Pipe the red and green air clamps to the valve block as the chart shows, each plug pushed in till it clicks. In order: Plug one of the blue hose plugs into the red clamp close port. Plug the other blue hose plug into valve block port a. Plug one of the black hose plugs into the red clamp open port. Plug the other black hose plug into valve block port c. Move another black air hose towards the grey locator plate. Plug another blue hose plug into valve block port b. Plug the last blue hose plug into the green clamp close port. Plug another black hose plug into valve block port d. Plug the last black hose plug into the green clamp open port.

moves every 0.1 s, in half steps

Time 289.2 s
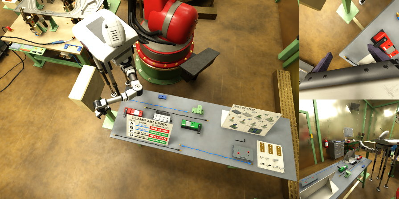C567 R386853364500600499573500569110e464812406

R500500500500500500460
R502494497500500500460
R506484494500502500460
R521478477505502499460
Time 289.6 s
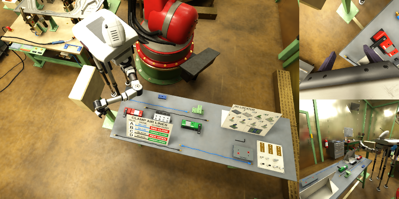C567 R387850363500600500573500568078e464811406

R538478455512500496460
R553482434513498494460
R562488423508500495473
R567492419500500496500
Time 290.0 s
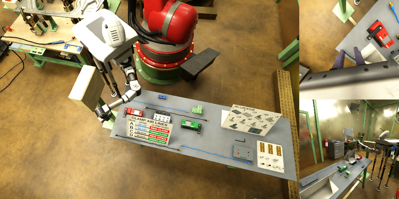C567 R399847349503600507573492568030e461810405

R569496415495500497500
R567498414489502498500
R567500414486502501500
R568502413485502502500
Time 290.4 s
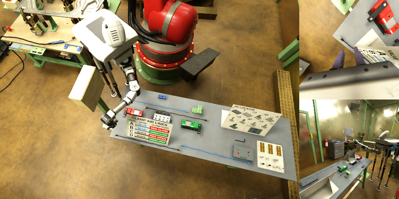C567 R413847332504600501573497568030e459810405

R568504413483502501500
R564506417483500501500
R558504425483500501500
R549502438485500502500
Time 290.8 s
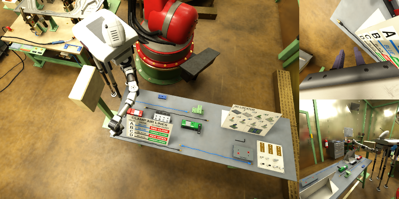C567 R426848316502600491574505567030e456812403

R536502452487500502500
R523502469493500500500
R511502486
R503500495
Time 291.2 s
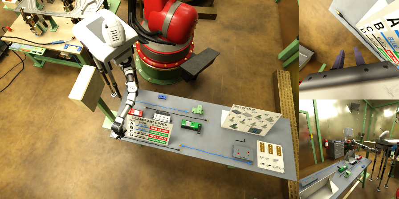C567 R430848311501599487574508567030e454812403

hold
hold
R499498502
R499488506500504500500
R494476518502506501500
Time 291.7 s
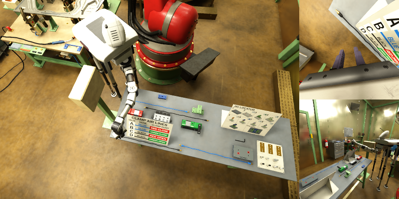C567 R430847311501599486574508566030e454812403

R488470547507510500500
R486470578514514499500
R486478601519512500500
R486488613521508501500
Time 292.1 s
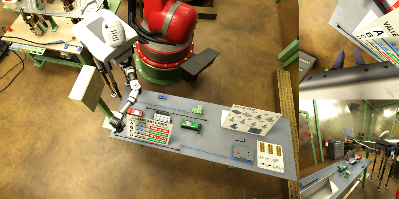C567 R427841325501600494579503561030e463809407

R488500618522502502500
R490506618522498502500e561492534
R495514618524492503500e559488538
R499520618525488505500e561496539
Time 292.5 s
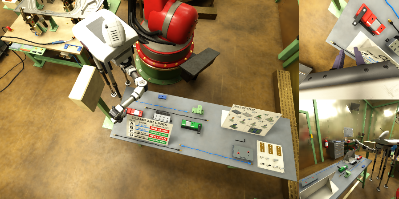C567 R425842346500600506580496560030e477807414

R503528616524484510500e567514540
R505534612525482513500e569526544
R507538609523478516500e569516553
R508542607522476518500e572508566
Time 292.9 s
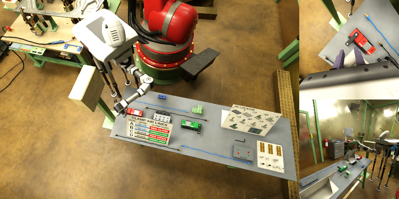C567 R426849372490597523571491569030e491810424

R512546605521474519500e575522573
R515550600520472521500e574542575
R518556595516470524500
R518558590515468525500
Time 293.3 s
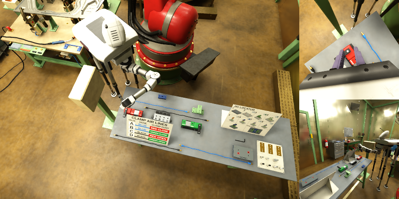C567 R429859393472591531558491581030e506817440

R521562587512468526500
R521564582510468527500
R521568578506468529500
R521570571504470528500
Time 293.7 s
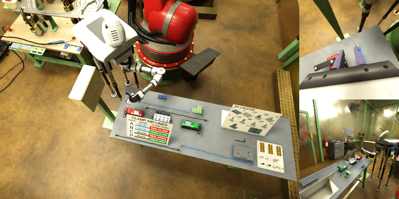C567 R433873410448581527540495592030e519833465

R520570561504472525500
R515564549501476522500e507568618
R506554534500484516500
R500542519499492509500
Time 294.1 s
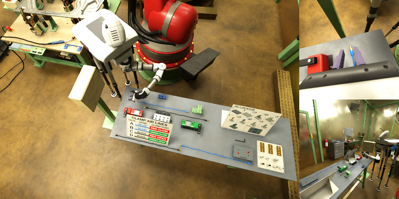C567 R436886421432571517524499597030e521848488

R498526508
R501514503
hold
hold
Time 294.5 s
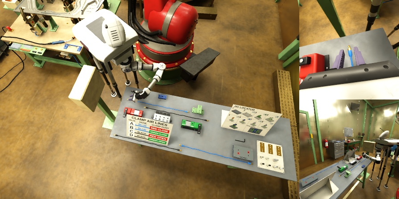C567 R436890422431570517523500597030e521851491

hold
R496520500
R491540499
R488550500
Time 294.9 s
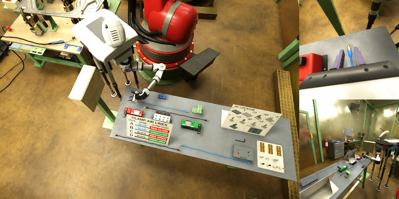C567 R434895422431570517523500597030e520853490

R487548502
R489538503
R493526500
R497514501
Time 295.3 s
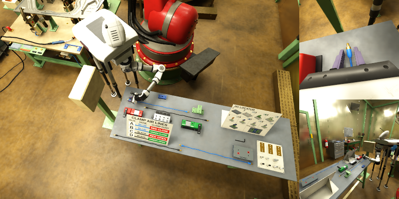C567 R432902422431570517523500597030e520857489

hold
R497506501501500498470
hold
hold
hold
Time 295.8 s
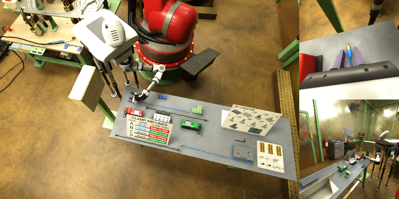C567 R432902422431570516523500597021e520857489

R499506502
hold
hold
hold
R500492504501500498500
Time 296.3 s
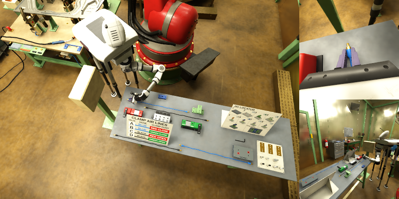C567 R432902421431570516523500597014e520857489

R501478503499502497500
R507460492488508488500
R515452479478516478500
R522450467468520472500
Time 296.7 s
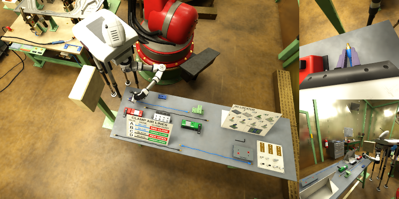C567 R434895420438577514529505596014e521850486

R530452457463520473500
R536456452458520473500
R541460447457520474500
R544462442457522474500
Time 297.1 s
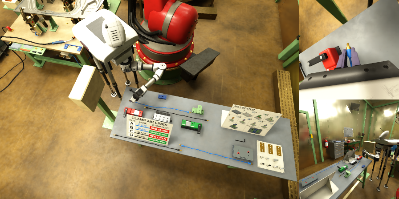C567 R441886410456590498545524586014e522840483

R547464440457522474500
R546468442458524473500
R545472443460526474500
R544478445463528473500
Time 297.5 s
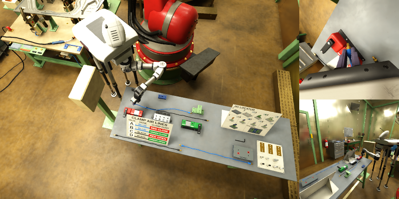C567 R449879399469593480562536570014e522835483

R544482449465530472500
R538488455468532472500
R535492460468534472500
R531496467468534472500
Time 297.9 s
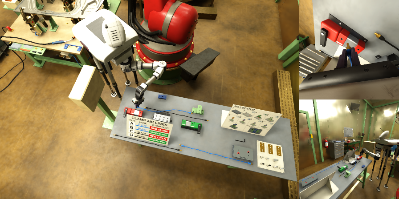C567 R458876389481591463582535544014e522834484

R526500471470534473500
R522502476471536471500
R519506479470536473500
R516508484470536475500
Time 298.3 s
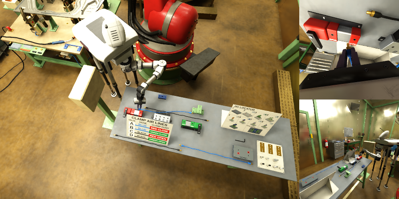C567 R463876384488585448596523515014e522837489

R514510488470536475500
R511510490471536478500
R509512493475530483500
R505516496482522487500
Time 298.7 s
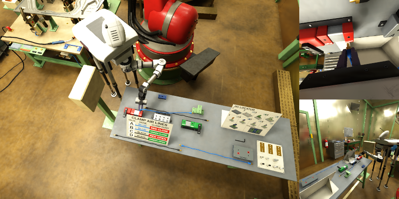C567 R466878381486575435599506486014e521842497

R501518498489514491500
R500516500
R500508500498502499500
R500504500
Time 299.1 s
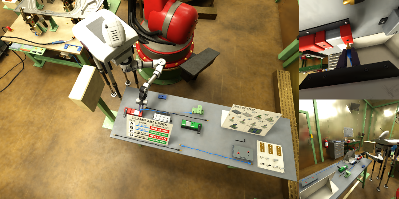C567 R467881381484571431597500477014e521845499

hold
hold
hold
R501506498
R502514497
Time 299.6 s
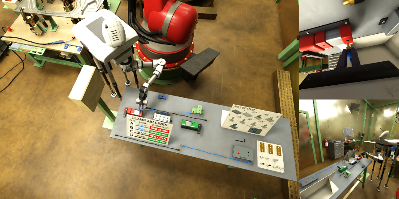C567 R467882381484571431597500477014e521846499

R502518497
R501518498
R500518500
R500520500
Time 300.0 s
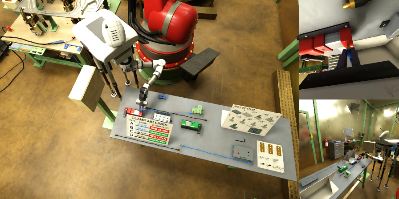C567 R467885380484571431597500477014e520848499

R500526500
R500528500
R501530498
R501534498
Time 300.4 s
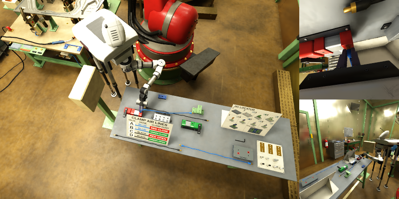C567 R467888380484569430597499477014e520850500

hold
R501528498
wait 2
R501518498
R501508498
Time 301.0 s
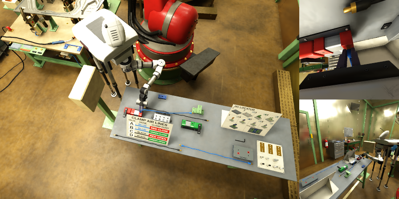C567 R467888380484569429597499477014e520850501

R501502498
R501498498
hold
hold
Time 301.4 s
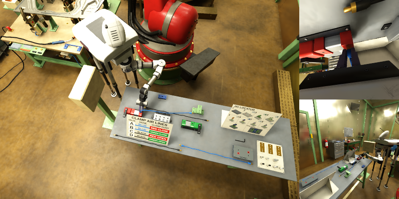C567 R467888380484571431597500477014e520849499

R502498501500500500512
hold
hold
hold
hold
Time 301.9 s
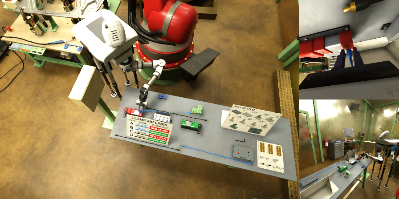C567 R467888380484571431597500477024e520848499

hold
R500500500
R501490510
R504480521501498503500e497492524
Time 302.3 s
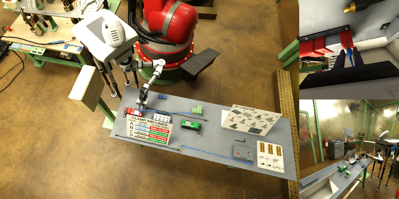C567 R467886381484571431597500477026e520848500

R508470530507496511500e496482530
R510468534517492522503e496476526
R510472529527486532500e501470517
R509478524533484543500e501482503
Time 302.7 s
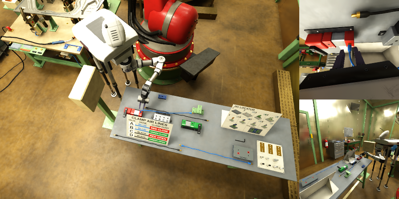C567 R469880388476576440597520486029e520843505

R511480521537484548500e502492497
R514480520537484548500e500502496
R515480518538484546500
R517480519538484546500
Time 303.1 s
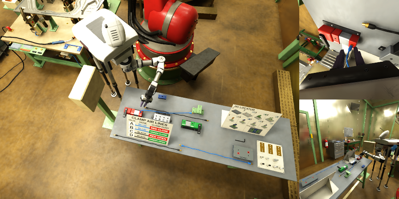C567 R472876392455578456585553507029e520842505

R520482517537484548500
R523480516534482548500
R529480515534482548500
R532480512534484548500
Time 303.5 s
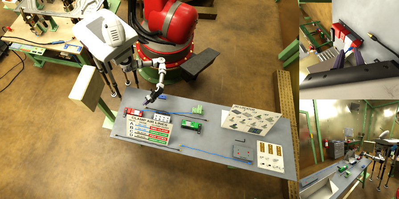C567 R476872395437570466563572529029e520846504

R538480511531482549500
R543480509530480551500
R550480506528478551500e496524502
R556480503526478550500e496522502
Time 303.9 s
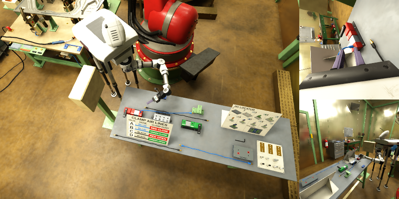C567 R487868397417547469525580555029e519851504

R564480498521474550500e493530508
R571480494517470550500e490534513
R581482490514466548500e488534516
R588482485510462546500e488534516
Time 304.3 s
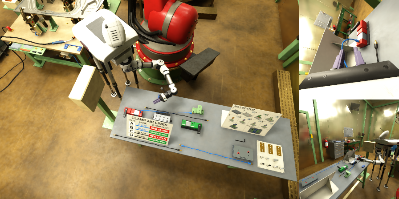C567 R502863396414521454483574565029e517857506

R593482481506458545500e486534520
R598484477503454541500
R601486474503452539500
R602488473501450538500
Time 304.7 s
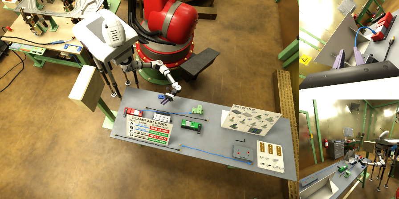C567 R523860391431499428443562554029e515864509

R599490471502450536500
R597492469505448535500e487520518
R593496474507448535500e488510523
R587500475510448534500
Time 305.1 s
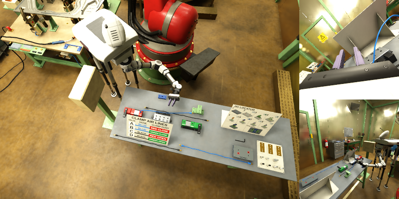C567 R540859386458488410417544533029e512869512

R581504478513448533500
R574508481516448533500
R569512485517450531500
R564514487518450532500
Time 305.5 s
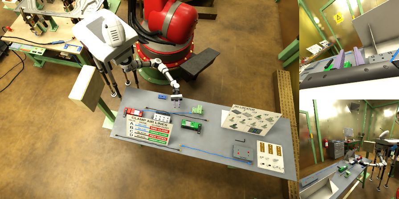C567 R558861382500493400402518499029e511867517

R560518489519450530500
R556522492522448529500
R553526492522448529500
R550526495522450529500
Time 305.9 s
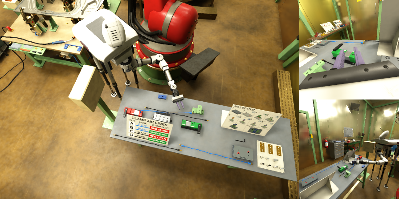C567 R570865380535511407406498465029e515850519

R549530496523450528500
R548530498526448527500e519368437
R547534500526448527500e512380417
R543536502525448529500
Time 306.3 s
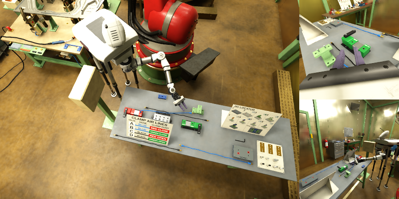C567 R580872380560534428426489433029e519825506

R543536502524448526500
R541536501524448526500
R541538501524448526500e496474397
R538540502524450526500e499508404
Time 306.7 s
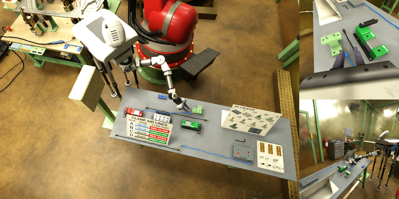C567 R588878381572553456454490412029e519812485

R532544501522454525500e498526406
R528540500520458521500
R522538499516468516500
R516534500512478512500
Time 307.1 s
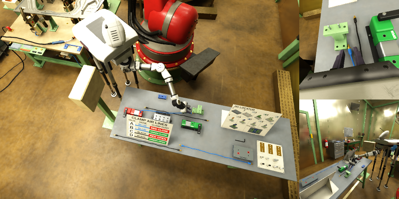C567 R595887381571569486483498402029e518818468

R510524499
R505512499502496501500
hold
hold
hold
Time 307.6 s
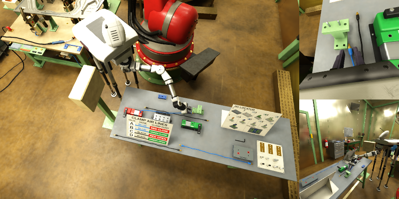C567 R596890381570571491488500401029e518822464

R504516500
R510534499500498500500
R514548499500496500500
R514546499
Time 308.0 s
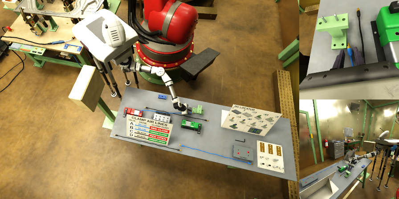C567 R599897381570571493490500401029e518826462

R512534500
R505522499
R503512499e499504495
Re498494496
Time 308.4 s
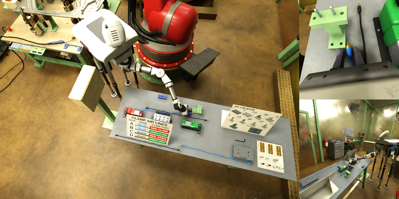C567 R600901381570571493490500401028e518830460

hold
R500500500500500500471
hold
hold
